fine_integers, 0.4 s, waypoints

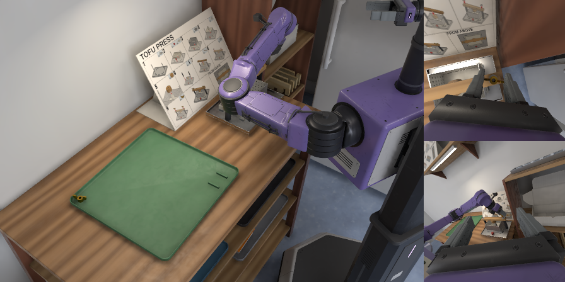R 404 -208 378, 60 80 -7, 78 -60 -18, 94. L 609 76 170, 45 2 -89, 5 -100 0, 43. Base. Camera -496 880 1055, 63 -34 -70, -47 -88 0
40400,-20828,37828,-17547,-6936,-14969,9400,60891,7592,16951,-30449,-790,-7213,4256,0,0,0

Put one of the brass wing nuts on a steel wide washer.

40382,-20813,37837,-17547,-6942,-14969,9400,60814,7606,15910,-30365,-760,-7262,3260,-2,5,3
